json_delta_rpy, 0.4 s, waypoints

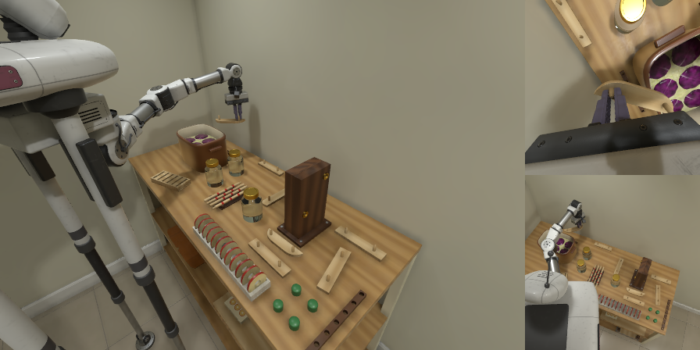R 898 -72 1050, 1 0 -100, -75 66 -1, 9. Base. Camera -151 -748 1456, 75 40 -53, 44 -90 -4

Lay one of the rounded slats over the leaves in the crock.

{"arm": {"position": {"x": -14.4, "y": 48.5, "z": 33.4}, "rotation": {"roll": 0.2, "pitch": 0.1, "yaw": 38.5}, "grip": 0.00}, "base": {"forward": -0.1, "left": -0.1, "turn_left": 0.0}}
